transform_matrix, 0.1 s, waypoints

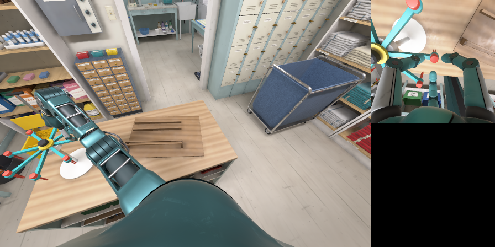R 410 552 1062, 1 6 -100, -8 -99 -6, 43, tips 0 -29 152, 25 15 152, -26 15 152. Base. Head 3 52. Camera 105 5 1561, 62 4 -79, 6 -100 0
matrix: 0.996 -0.084 0.009 0.410 -0.084 -0.995 0.058 0.552 0.004 -0.059 -0.998 1.062; gripper: 0.043; thumb: 0.000 -0.029 0.152; index: 0.025 0.015 0.152; middle: -0.026 0.015 0.152
base: 0.000 0.000 0.000
head: 0.059 0.905

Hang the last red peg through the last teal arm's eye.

matrix: 0.996 -0.084 0.008 0.410 -0.084 -0.995 0.057 0.552 0.003 -0.057 -0.998 1.094; index: 0.026 0.015 0.153; middle: -0.027 0.015 0.152
head: 0.044 0.904
